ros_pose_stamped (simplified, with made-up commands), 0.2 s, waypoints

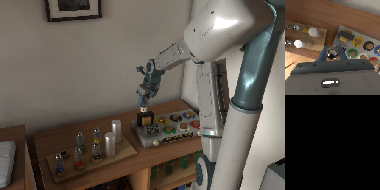R 639 -77 235, 30 9 -95, 29 -96 0, 35. Base. Camera -322 501 921, 74 -45 -50, -50 -87 3
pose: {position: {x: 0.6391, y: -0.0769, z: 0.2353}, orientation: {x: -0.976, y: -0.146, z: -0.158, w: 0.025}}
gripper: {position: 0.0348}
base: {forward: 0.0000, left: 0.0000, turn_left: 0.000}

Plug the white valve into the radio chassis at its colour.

pose: {position: {x: 0.6293, y: -0.1325, z: 0.2262}, orientation: {x: -0.965, y: -0.205, z: -0.162, w: 0.035}}
gripper: {position: 0.0012}
base: {forward: -0.0001, left: 0.0000, turn_left: 0.000}
